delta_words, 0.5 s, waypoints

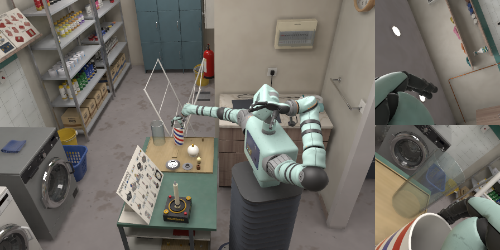R -151 1312 1873, 0 100 1, -90 0 43, 81, tips 13 -11 103, 18 87 105, 4 79 105. L 242 628 926, -71 21 -67, 68 44 -58, 81, tips 13 10 103, 18 -89 104, 3 -90 105. Base. Camera 2340, -3 57 82, 100 6 0

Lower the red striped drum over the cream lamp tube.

R right 0 tipnear 1 ccw 1 close 22t500518504i500489503m500493500 L right 0 tipaway 0t500500500i500500500 B500500500
